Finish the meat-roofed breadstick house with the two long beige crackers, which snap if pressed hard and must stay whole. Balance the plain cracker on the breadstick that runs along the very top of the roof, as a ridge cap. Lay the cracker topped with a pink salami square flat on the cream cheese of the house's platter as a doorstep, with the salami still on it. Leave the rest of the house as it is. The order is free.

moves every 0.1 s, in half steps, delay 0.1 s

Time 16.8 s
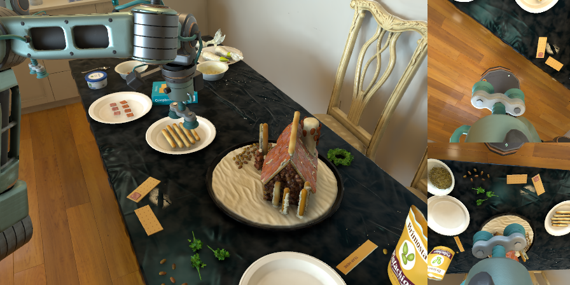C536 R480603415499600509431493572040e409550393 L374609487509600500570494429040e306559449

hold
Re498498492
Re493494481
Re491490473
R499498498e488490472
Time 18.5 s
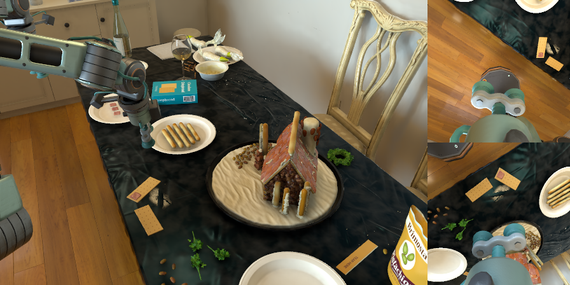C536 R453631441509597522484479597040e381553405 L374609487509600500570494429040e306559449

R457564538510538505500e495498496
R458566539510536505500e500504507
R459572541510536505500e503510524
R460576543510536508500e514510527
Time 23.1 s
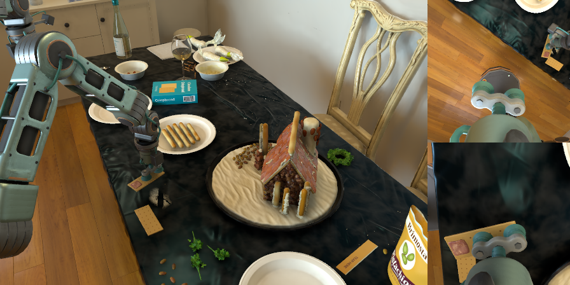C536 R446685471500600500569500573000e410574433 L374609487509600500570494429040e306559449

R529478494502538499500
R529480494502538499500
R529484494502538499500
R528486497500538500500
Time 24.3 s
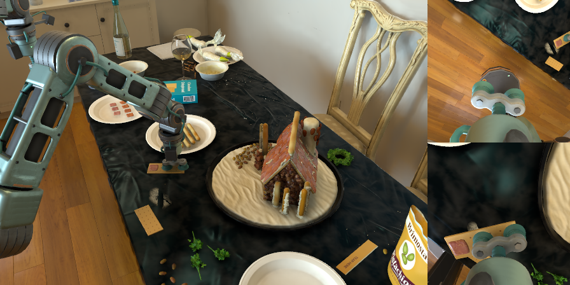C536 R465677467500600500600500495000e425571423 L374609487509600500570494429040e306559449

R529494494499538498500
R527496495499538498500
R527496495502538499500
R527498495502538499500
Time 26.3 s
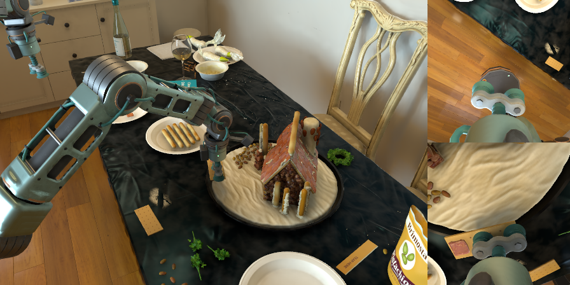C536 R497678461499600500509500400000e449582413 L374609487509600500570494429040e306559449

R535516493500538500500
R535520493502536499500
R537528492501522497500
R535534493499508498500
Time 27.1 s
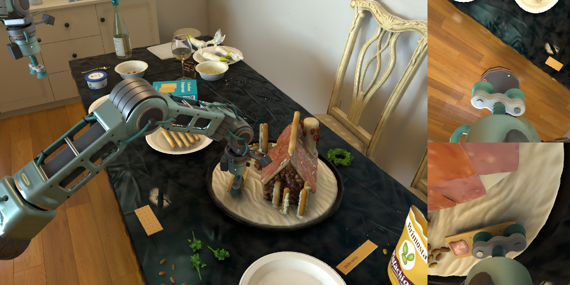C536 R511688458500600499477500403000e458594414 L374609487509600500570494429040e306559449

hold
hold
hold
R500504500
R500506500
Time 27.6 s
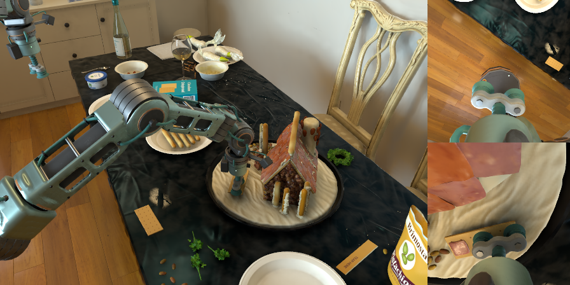C536 R511689458500600500477500403000e458594414 L374609487509600500570494429040e306559449

R500506500499500503500
R500506500
R500506500
R500504500
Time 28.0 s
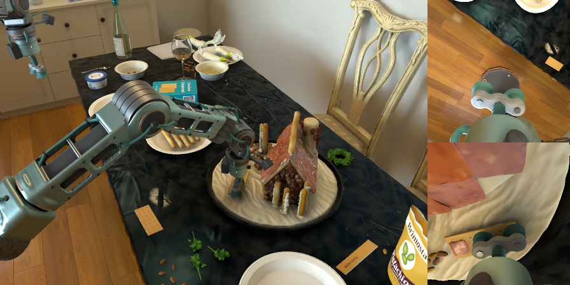C536 R511690458499600500477499403000e459595414 L374609487509600500570494429040e306559449

R500502500
R500502500
R500504500
hold
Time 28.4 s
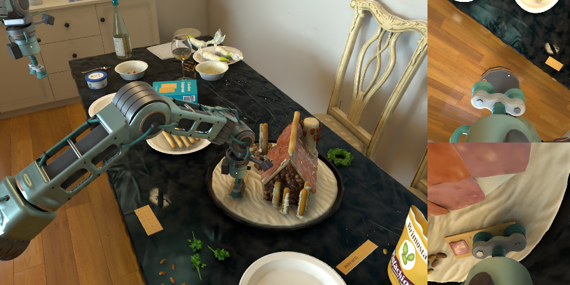C536 R511691458499600500477500403000e459596414 L374609487509600500570494429040e306559449

R499504498
hold
R500498500
R500498500
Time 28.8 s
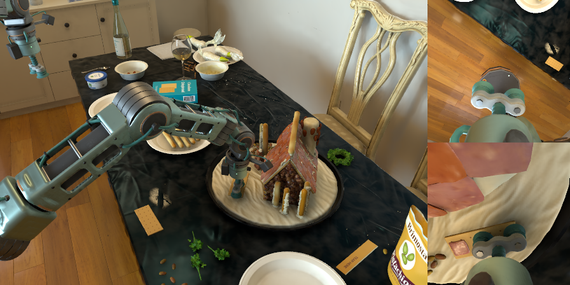C536 R511692458499600500477500403000e459596414 L374609487509600500570494429040e306559449

hold
hold
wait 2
R500500500500500500530
hold
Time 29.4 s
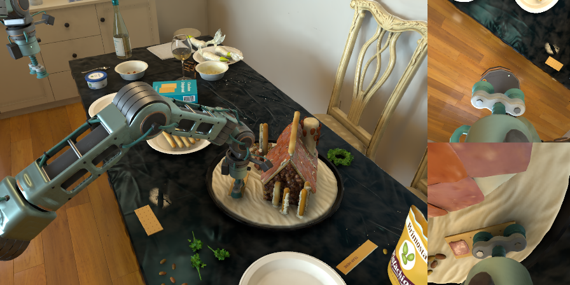C536 R511691458499600500477500403000e459596414 L374609487509600500570494429040e306559449

hold
hold
R497496499
R491486501
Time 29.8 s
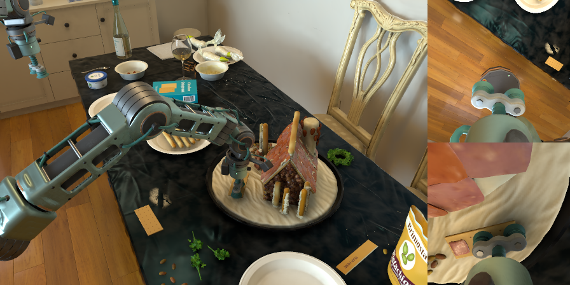C536 R511691458499600500477500403040e459596414 L374609487509600500570494429040e306559449

R484470500
R473456498501500497500
R462446495504496495500
R451444488509490488500
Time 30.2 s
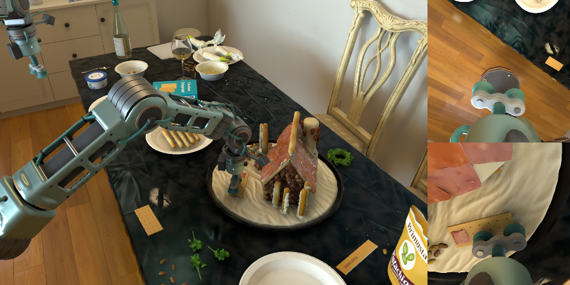C536 R508686458500600500477500403040e457590413 L374609487509600500570494429040e306559449

R445446482514484480500
R443454479516480476500
R440460478516478476500
R438466475514478477500
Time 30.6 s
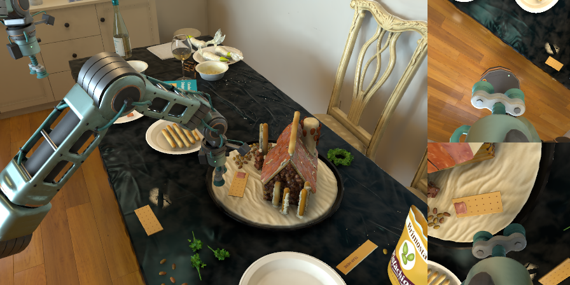C536 R496675455512599510488512401040e449574402 L374609487509600500570494429040e306559449

R434470472512476477500
R425474466508472479500
R418478461502470485500
R414486459494470494500
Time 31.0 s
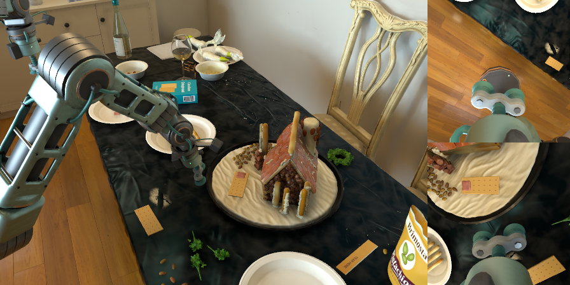C536 R481668449526594523509521403040e439562391 L374609487509600500570494429040e306559449

R414492459487470501500
R421500462482472509500
R427508465478474513500
R434518468475476517500
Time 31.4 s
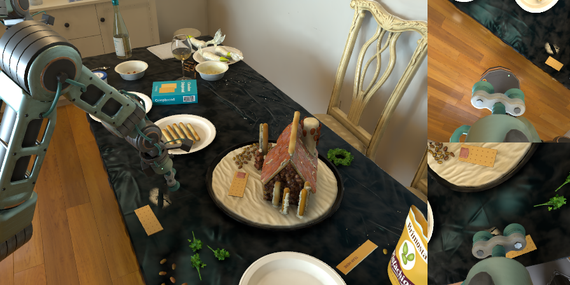C536 R463666441522595522530515406040e430555385 L374609487509600500570494429040e306559449

R439526469476478519500
R451536473478482518500
R463542481480486517500
R477542488485488514500
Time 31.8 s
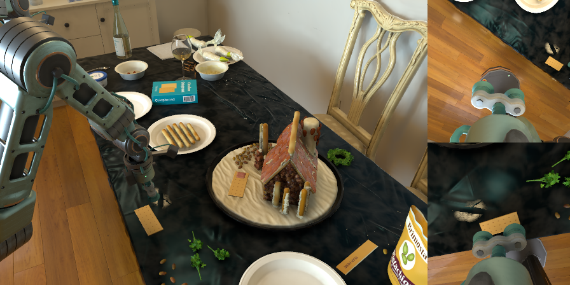C536 R450672434508599509545504411040e429555388 L374609487509600500570494429040e306559449

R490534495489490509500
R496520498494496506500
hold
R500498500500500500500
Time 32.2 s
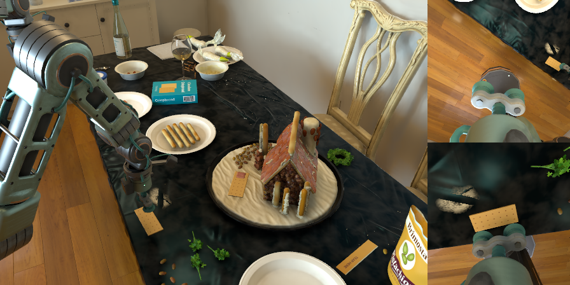C536 R447679433500600500550500414040e432558394 L374609487509600500570494429040e306559449

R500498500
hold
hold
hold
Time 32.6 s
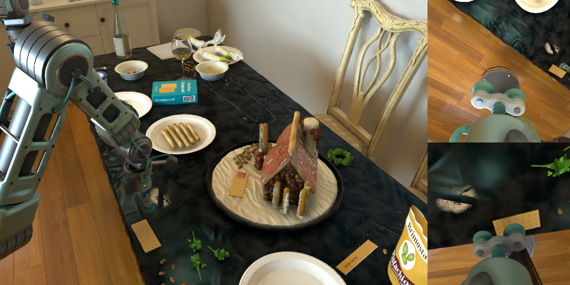C536 R447679433500600500550500414040e432558394 L374609487509600500570494429040e306559449

R502496473
R506492445
R507492435
R507494438
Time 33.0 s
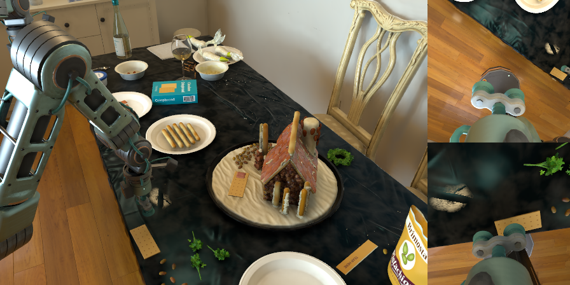C536 R447678427500600500550500414040e432557389 L374609487509600500570494429040e306559449

R506504452
R505514469
R502512485
hold
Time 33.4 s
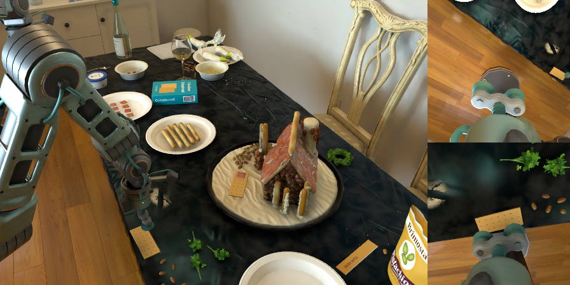C536 R449679417500600501550501414040e434556382 L374609487509600500570494429040e306559449

hold
hold
R500520488496500505500
R501542478494500509500
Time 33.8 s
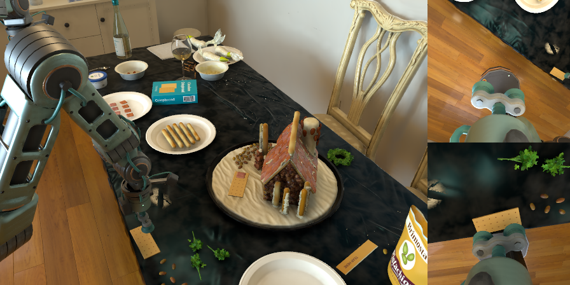C536 R449679416500600501550500414040e434557382 L374609487509600500570494429040e306559449

R502552480495500510500
R502550487495500510500
R499544491495500510500
R498536497495500508500
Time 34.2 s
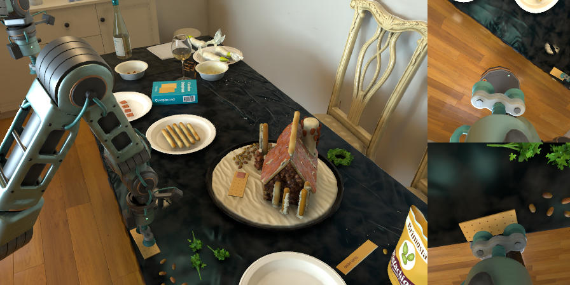C536 R449689412493600496550500414040e443563387 L374609487509600500570494429040e306559449

R499526498
R499520498
R500514500
R500508500
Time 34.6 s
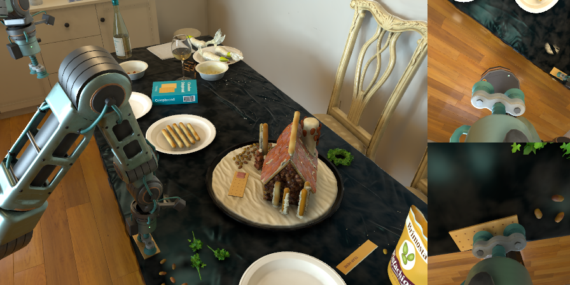C536 R449696412490599494550500414040e448568391 L374609487509600500570494429040e306559449

R500504500
hold
R500502500
hold
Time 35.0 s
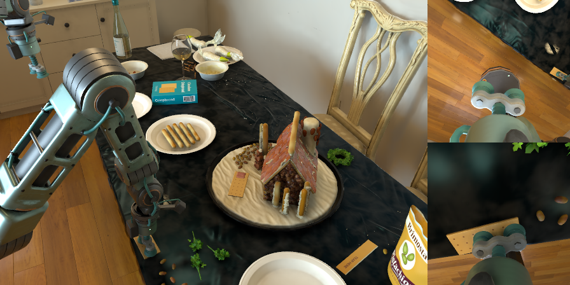C536 R449697412490599494550500414040e449569392 L374609487509600500570494429040e306559449

hold
hold
R500500500500500500460
hold
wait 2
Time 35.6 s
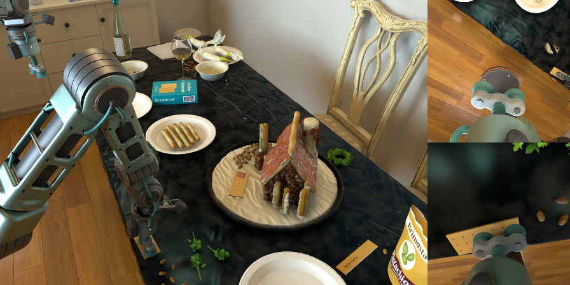C536 R449697412490599494550500414040e449569392 L374609487509600500570494429040e306559449

hold
hold
hold
hold
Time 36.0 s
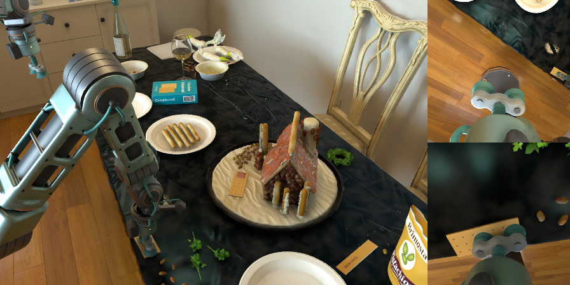C536 R449697412490599494550500414000e449569392 L374609487509600500570494429040e306559449

R500484500
R501466502
R509444506501500497500e467462464
R516428511503502493500
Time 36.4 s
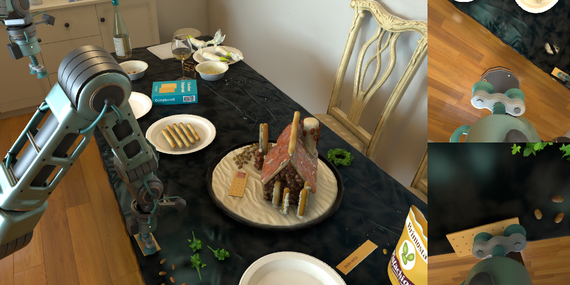C536 R449694412489599494550500414000e447567390 L374609487509600500570494429040e306559449

R527418521507508484500e427444469
R538414528512514474500e395440500
R545418536514516468500e382448525
R550424540515516467500e386462539
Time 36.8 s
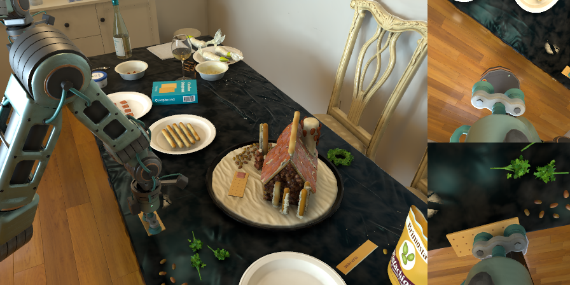C536 R455677416501600500546500411000e431555384 L374609486509600500570494429040e306559449

R555432541518516468500e398478548
R560436541519516470500e410490557
R564440543519516470500e423504563
R567440548520518471500e437514569
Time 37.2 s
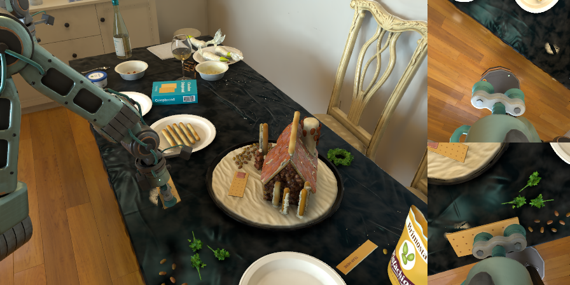C536 R467662424524596510534501406000e409550394 L374609487509600500570494429040e306559449

R573442551517518474500e460518562
R579444553516520476500e490516541
R583448552515520482500e512514528
R585450551511520487500
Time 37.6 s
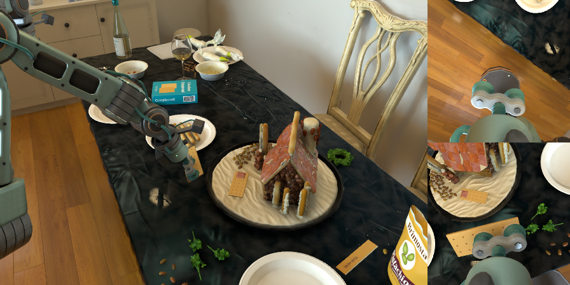C536 R482649435544588516521508403000e401553406 L374609487509600500570494429040e306559449

R587454550506522491500
R587458550503522498500
R588460549501522502500
R594464546497522507500
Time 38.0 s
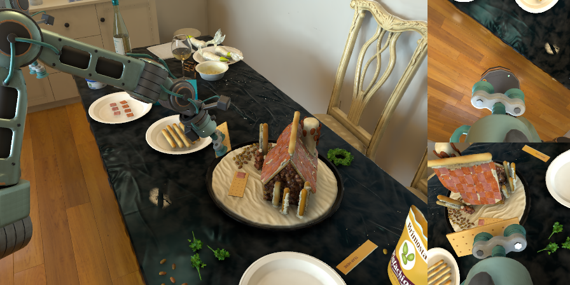C536 R501639446552585513506512401000e409557412 L374609487509600500570494429040e306559449

R597468544494522509500
R598472541493522511500
R593478535495518510500
R589484528494516509500
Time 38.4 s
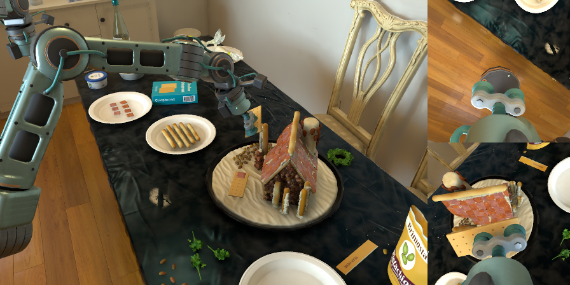C536 R522632455546589501489507401000e427568418 L374609487509600500570494429040e306559449

R579490518494514509500
R567496511495510508500
R553500503498508504500
R538502498498506504500
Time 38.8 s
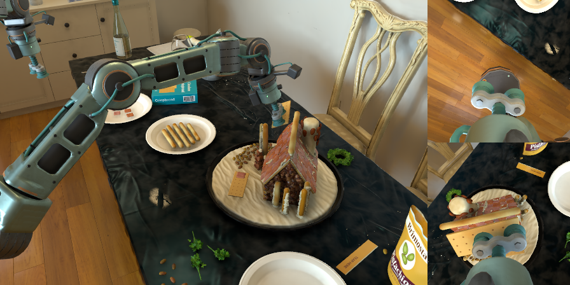C536 R539630458539591492478501402000e447586420 L374609487509600500570494429040e306559449

R520502498
hold
R498498501
hold
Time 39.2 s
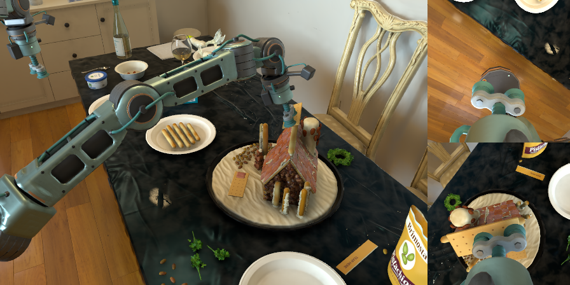C536 R545631458538592489475499403000e455595420 L374609487509600500570494429040e306559449

R500502500
R506514499501500502500
R510528497500500504500
R510538494500500504500
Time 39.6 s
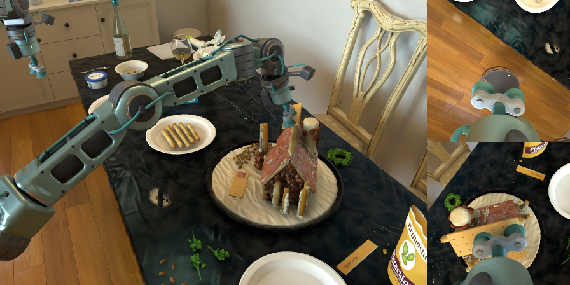C536 R545631458537592490475499403000e455596420 L374609487509600500570494429040e306559449

R510540494501500506500
R505534497
R503528498
R500518500
